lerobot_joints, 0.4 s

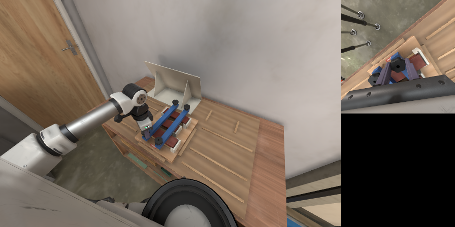R joints -108 98 81 130 77 92 17, 505 240 132, 0 0 -100, 64 77 0, 37. Torso joints 619. Base. Camera 246 25 591, 66 22 -72, 32 -95 0
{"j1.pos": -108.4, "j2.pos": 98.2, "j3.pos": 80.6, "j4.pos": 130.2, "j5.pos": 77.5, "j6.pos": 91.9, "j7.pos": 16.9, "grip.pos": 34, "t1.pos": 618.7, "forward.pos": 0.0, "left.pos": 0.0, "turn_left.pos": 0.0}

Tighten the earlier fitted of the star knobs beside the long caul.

{"j1.pos": -108.0, "j2.pos": 96.4, "j3.pos": 79.9, "j4.pos": 130.0, "j5.pos": 78.3, "j6.pos": 93.7, "j7.pos": 37.9, "grip.pos": 25, "t1.pos": 618.7, "forward.pos": 0.0, "left.pos": 0.2, "turn_left.pos": 0.0}
